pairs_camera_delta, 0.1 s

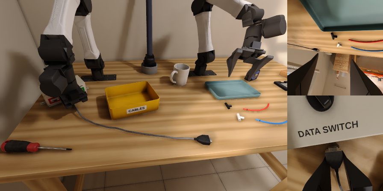R -308 24 615, -11 73 67, 74 -39 54, 30. L 411 -82 623, -28 96 -9, 94 26 -21, 75. Camera 407, 2 -81 -59

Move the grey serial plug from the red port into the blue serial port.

R: position x=-1 y=+0 z=+0 rotation rx=+0.0 ry=-0.2 rz=-0.2 grip=-10
